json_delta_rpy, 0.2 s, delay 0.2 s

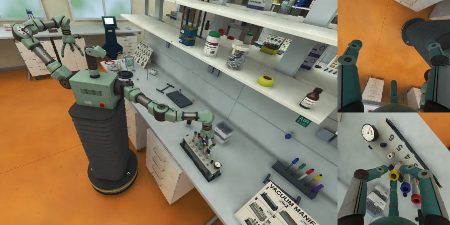R -238 -837 1089, -14 -24 -96, 61 74 -28, 31, tips 0 -23 147, 20 12 146, -20 12 146. L 318 319 1367, 0 0 -100, 0 -100 0, 142, tips 0 82 147, 71 -41 147, -71 -41 147. Base. Camera -915 -541 1903, 77 -1 -64, 8 -99 11

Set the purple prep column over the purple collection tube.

{"right": {"position": {"x": 22.0, "y": 4.4, "z": 7.3}, "rotation": {"roll": 0.2, "pitch": -0.2, "yaw": 2.3}}}
